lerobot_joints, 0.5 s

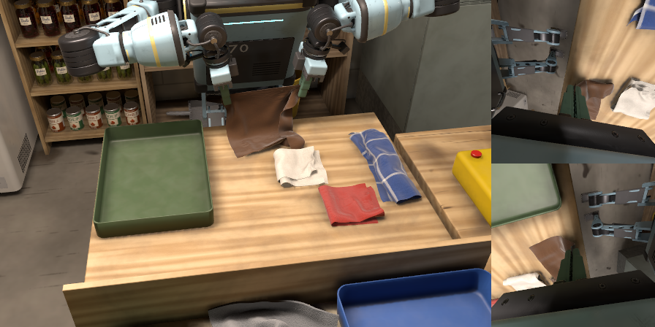R joints 123 38 -82 131 104 -87 4, 339 -96 110, -11 16 -98, -99 0 11, 2. L joints 141 41 -101 132 113 -72 -3, 337 110 113, -13 -17 -98, 99 0 -14, 2. Torso joints 368. Base. Camera 1527 -199 832, -78 10 -62, 14 99 -1
{"right_j1.pos": 122.9, "right_j2.pos": 38.3, "right_j3.pos": -81.8, "right_j4.pos": 131.0, "right_j5.pos": 104.2, "right_j6.pos": -86.6, "right_j7.pos": 3.9, "right_grip.pos": 2, "left_j1.pos": 141.4, "left_j2.pos": 41.4, "left_j3.pos": -101.3, "left_j4.pos": 131.7, "left_j5.pos": 112.6, "left_j6.pos": -72.2, "left_j7.pos": -3.3, "left_grip.pos": 2, "t1.pos": 368.3, "forward.pos": 0.0, "left.pos": 0.0, "turn_left.pos": 0.0}

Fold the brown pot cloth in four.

{"right_j1.pos": 120.1, "right_j2.pos": 38.8, "right_j3.pos": -84.3, "right_j4.pos": 134.3, "right_j5.pos": 101.7, "right_j6.pos": -84.1, "right_j7.pos": 6.1, "right_grip.pos": 3, "left_j1.pos": 138.9, "left_j2.pos": 41.5, "left_j3.pos": -103.5, "left_j4.pos": 135.3, "left_j5.pos": 109.7, "left_j6.pos": -69.5, "left_j7.pos": -0.6, "left_grip.pos": 0, "t1.pos": 369.4, "forward.pos": 0.0, "left.pos": 0.0, "turn_left.pos": 0.0}
